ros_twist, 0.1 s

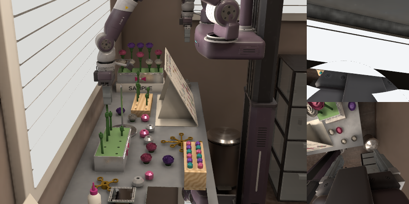R 173 -529 272, 0 0 -100, 0 -100 0, 94. L 490 326 207, -1 0 -100, 0 -100 0, 14. Base. Camera 236 1750 741, 5 -93 -35, -100 -6 0

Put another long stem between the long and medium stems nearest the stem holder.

right_twist: {linear: {x: 0.000, y: 0.000, z: 0.000}, angular: {x: 0.00, y: 0.00, z: 0.00}}
right_gripper: {position: 0.094}
left_twist: {linear: {x: -0.002, y: 0.010, z: -0.088}, angular: {x: -0.04, y: 0.00, z: 0.00}}
left_gripper: {position: 0.000}
cmd_vel: {linear: {x: 0.000, y: 0.000}, angular: {z: 0.00}}
